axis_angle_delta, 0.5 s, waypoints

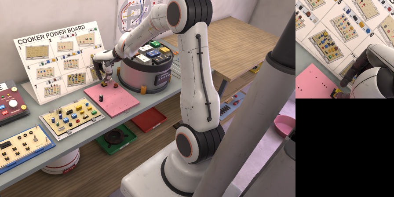R 693 -118 49, 5 -7 -100, 99 15 4, 3, tips 21 49 177, 22 84 178, 9 62 105, -14 57 93, -31 55 85. Base. Camera -111 488 780, 49 -60 -64, -69 -71 15

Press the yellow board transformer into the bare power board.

position: 0.0 0.2 0.0; rotation: -0.06 -1.00 -0.02 0.1; gripper: 0.3; thumb: 0.0 0.0 0.0; index: 0.1 -0.1 0.0; middle: 0.0 0.1 0.0; ring: 0.0 0.1 -0.1; little: 0.0 0.0 0.0
base: 0.0 0.0 0.0
